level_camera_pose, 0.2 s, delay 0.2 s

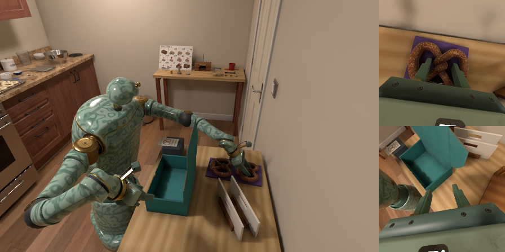R -157 593 519, 42 74 52, 77 1 -64, 50. L 307 811 860, 59 79 -17, -27 -1 -96, 50. Base. Camera 842, 0 53 85, 100 1 0
R461648380542574552577501436050 L577703465559579483473499404050 B500500500

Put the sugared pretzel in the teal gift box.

L577703465559579483473499404047
